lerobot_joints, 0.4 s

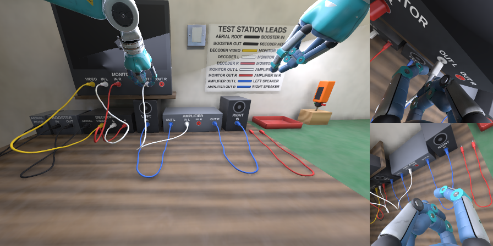R joints 112 82 -100 126 -101 47 52, 492 -227 1083, 60 26 -76, -69 -30 -65, 0, tips 0 18 96, 15 0 123, 0 -16 68, -15 0 123. L joints 101 44 -90 84 -111 64 72, 650 148 1039, 64 3 -77, 77 3 64, 0, tips 0 -18 96, 15 0 123, 0 16 68, -15 0 123. Torso joints 427. Base. Head 0 20. Camera 170 0 1060, 94 0 -35, 0 -100 0
{"right_j1.pos": 112.2, "right_j2.pos": 81.9, "right_j3.pos": -99.7, "right_j4.pos": 125.7, "right_j5.pos": -101.2, "right_j6.pos": 47.1, "right_j7.pos": 52.4, "right_grip.pos": 0, "right_thumb_x.pos": 0.0, "right_thumb_y.pos": 17.8, "right_thumb_z.pos": 95.8, "right_index_x.pos": 15.1, "right_index_y.pos": 0.0, "right_index_z.pos": 122.7, "right_middle_x.pos": 0.0, "right_middle_y.pos": -16.2, "right_middle_z.pos": 67.7, "right_ring_x.pos": -15.4, "right_ring_y.pos": 0.0, "right_ring_z.pos": 123.1, "left_j1.pos": 100.6, "left_j2.pos": 43.7, "left_j3.pos": -89.7, "left_j4.pos": 83.6, "left_j5.pos": -111.5, "left_j6.pos": 64.0, "left_j7.pos": 72.1, "left_grip.pos": 0, "left_thumb_x.pos": 0.0, "left_thumb_y.pos": -17.7, "left_thumb_z.pos": 95.8, "left_index_x.pos": 15.1, "left_index_y.pos": 0.0, "left_index_z.pos": 123.2, "left_middle_x.pos": 0.0, "left_middle_y.pos": 16.4, "left_middle_z.pos": 67.6, "left_ring_x.pos": -15.2, "left_ring_y.pos": 0.0, "left_ring_z.pos": 123.1, "t1.pos": 426.9, "forward.pos": 0.0, "left.pos": 0.0, "turn_left.pos": 0.0, "pan.pos": 0.1, "tilt.pos": 20.1}

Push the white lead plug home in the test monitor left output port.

{"right_j1.pos": 112.2, "right_j2.pos": 81.9, "right_j3.pos": -99.7, "right_j4.pos": 125.6, "right_j5.pos": -101.2, "right_j6.pos": 47.1, "right_j7.pos": 52.4, "right_grip.pos": 0, "right_thumb_x.pos": 0.0, "right_thumb_y.pos": 23.7, "right_thumb_z.pos": 85.3, "right_index_x.pos": 14.6, "right_index_y.pos": 0.0, "right_index_z.pos": 121.9, "right_middle_x.pos": 0.0, "right_middle_y.pos": -17.2, "right_middle_z.pos": 77.6, "right_ring_x.pos": -14.7, "right_ring_y.pos": 0.0, "right_ring_z.pos": 122.2, "left_j1.pos": 100.5, "left_j2.pos": 44.1, "left_j3.pos": -90.0, "left_j4.pos": 85.4, "left_j5.pos": -112.9, "left_j6.pos": 64.2, "left_j7.pos": 74.3, "left_grip.pos": 0, "left_thumb_x.pos": 0.0, "left_thumb_y.pos": -23.2, "left_thumb_z.pos": 85.0, "left_index_x.pos": 15.4, "left_index_y.pos": 0.0, "left_index_z.pos": 123.2, "left_middle_x.pos": 0.0, "left_middle_y.pos": 16.7, "left_middle_z.pos": 77.2, "left_ring_x.pos": -15.0, "left_ring_y.pos": 0.0, "left_ring_z.pos": 123.2, "t1.pos": 426.9, "forward.pos": 0.1, "left.pos": 0.0, "turn_left.pos": 0.0, "pan.pos": 0.1, "tilt.pos": 20.1}
